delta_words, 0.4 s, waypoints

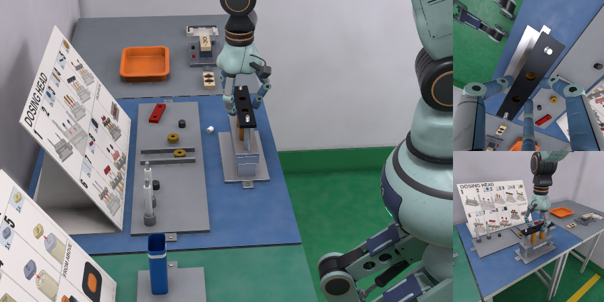R 32 674 1169, 1 100 0, -100 1 -8, 46, tips 0 -36 147, 24 15 147, -26 15 147. Camera 811, 0 56 83, 100 -1 0

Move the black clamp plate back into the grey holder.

R right 0 close 6t500500500i500499500m507496500
